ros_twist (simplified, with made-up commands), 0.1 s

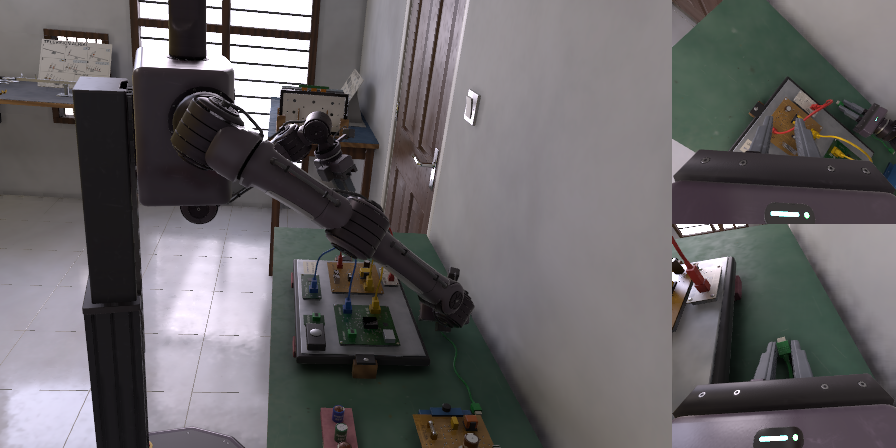R 647 -100 16, 26 76 -59, 95 -33 0, 19. L 472 148 242, 47 -4 -88, 34 -91 23, 30. Base. Camera -9 -1171 768, 30 87 -40, 95 -29 9

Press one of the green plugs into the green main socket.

right_twist: {linear: {x: 0.000, y: 0.000, z: 0.000}, angular: {x: 0.00, y: 0.00, z: 0.00}}
right_gripper: {position: 0.000}
left_twist: {linear: {x: 0.000, y: 0.000, z: 0.000}, angular: {x: 0.00, y: 0.00, z: 0.00}}
left_gripper: {position: 0.030}
cmd_vel: {linear: {x: 0.000, y: 0.000}, angular: {z: 0.00}}
